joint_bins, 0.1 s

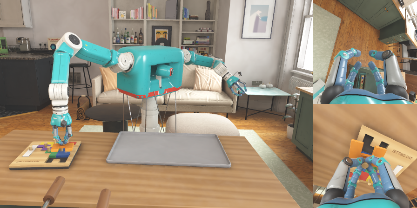R joints 24 115 -70 84 127 -49 121, 251 -741 92, 0 -2 -100, -89 -45 1, 7, tips 0 -11 122, 11 0 123, 0 10 123, -10 0 123. L joints 27 78 -32 133 -151 74 84, 497 371 178, 75 16 -65, 60 27 76, 30, tips 0 22 123, 22 0 123, 0 -21 123, -21 0 123. Torso joints 412. Base. Camera 1205 -1142 533, -68 68 -27, 71 71 2

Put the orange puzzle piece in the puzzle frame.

126 124 127 122 131 130 128 0 128 128 128 128 128 128 128 128 128 128 128 128 128 128 128 128 128 128 128 60 128 128 128 128 128 128 128 128 128 128 128 128 128 128 128 128
